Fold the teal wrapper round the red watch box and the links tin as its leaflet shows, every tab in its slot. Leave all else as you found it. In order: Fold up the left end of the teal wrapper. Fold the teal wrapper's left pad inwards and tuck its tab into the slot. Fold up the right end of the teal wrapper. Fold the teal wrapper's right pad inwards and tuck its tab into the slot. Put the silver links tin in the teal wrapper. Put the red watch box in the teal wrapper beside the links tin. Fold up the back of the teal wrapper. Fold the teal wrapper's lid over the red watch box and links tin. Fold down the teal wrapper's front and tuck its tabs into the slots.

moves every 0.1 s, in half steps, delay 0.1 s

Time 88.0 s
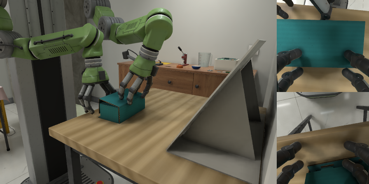C516 R462563411510599490570500571070t519457645i518543645m482543645r482457645e378508421 L493551407469593518552500585070t518543646i518457645m482457645r482543645e468491458

R502502499498500496500 L497510503
R505500498498500496500 L497508503
R506500495m500501500 L497508503t500501500r500499500
R506500495497502499500 L497510503
L497512503
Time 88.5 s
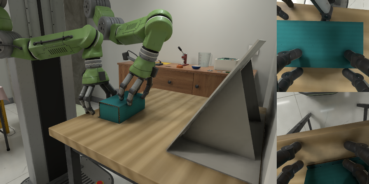C516 R462564411512599489570500572070t519457645i518543645m482543645r482457645e378508421 L493552407469593518552501585070t518543645i518457645m482457645r482544645e468491458

R500498500 L497514503
R498500501 L498516505m500499501
R498500501
hold
R500500500500500500500 Lt499499500
